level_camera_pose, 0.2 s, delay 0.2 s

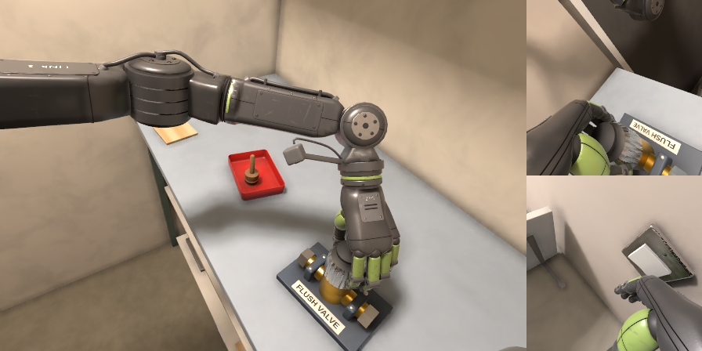R 283 147 103, 61 7 79, 78 -25 -58, 96, tips 15 -12 123, 21 106 124, 4 106 125, -13 107 122, -28 104 102. L 160 435 271, 0 100 -1, -19 1 98, 50, tips 16 -15 124, 21 -81 126, 4 -79 126, -13 -73 122, -28 -76 109. Camera 1359, 4 67 74, 100 -6 0
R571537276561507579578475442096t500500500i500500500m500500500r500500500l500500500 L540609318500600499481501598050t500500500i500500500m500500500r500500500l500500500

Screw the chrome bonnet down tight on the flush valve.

L540608317500600500503500600035t501468492i499520497m500512497
